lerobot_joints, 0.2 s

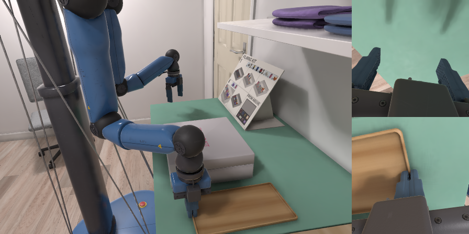R joints 44 -9 113 0 -104 44, 291 -420 17, 0 0 -100, -100 -3 0, 3. L joints 23 -10 124 0 -114 -63, 338 326 76, 0 0 -100, -64 -77 0, 94. Torso joints 683. Base. Camera 225 -867 517, 8 90 -43, 99 -12 -6
{"right_j1.pos": 44.0, "right_j2.pos": -9.5, "right_j3.pos": 112.8, "right_j4.pos": -0.1, "right_j5.pos": -103.5, "right_j6.pos": 44.1, "right_grip.pos": 3, "left_j1.pos": 23.3, "left_j2.pos": -9.6, "left_j3.pos": 123.6, "left_j4.pos": 0.2, "left_j5.pos": -114.0, "left_j6.pos": -63.1, "left_grip.pos": 100, "t1.pos": 683.2, "forward.pos": 0.0, "left.pos": 0.0, "turn_left.pos": 0.0}

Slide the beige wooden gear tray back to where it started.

{"right_j1.pos": 42.4, "right_j2.pos": -7.1, "right_j3.pos": 110.5, "right_j4.pos": -0.2, "right_j5.pos": -103.6, "right_j6.pos": 44.2, "right_grip.pos": 0, "left_j1.pos": 23.2, "left_j2.pos": -9.6, "left_j3.pos": 123.6, "left_j4.pos": 0.2, "left_j5.pos": -114.0, "left_j6.pos": -63.1, "left_grip.pos": 100, "t1.pos": 683.1, "forward.pos": 0.0, "left.pos": 0.0, "turn_left.pos": 0.0}
